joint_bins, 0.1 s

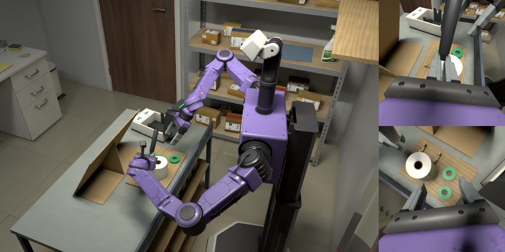R joints 109 55 64 133 44 62 42, 463 -99 160, 49 29 -82, 51 -86 0, 75. L joints 61 48 108 95 112 57 -92, 526 41 157, 2 -90 -44, -99 4 -14, 11. Torso joints 752. Base. Camera 138 1151 1222, 15 -78 -61, -98 -18 0

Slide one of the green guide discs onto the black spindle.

122 133 121 130 118 121 127 203 117 130 135 123 142 138 109 0 128 128 128 128
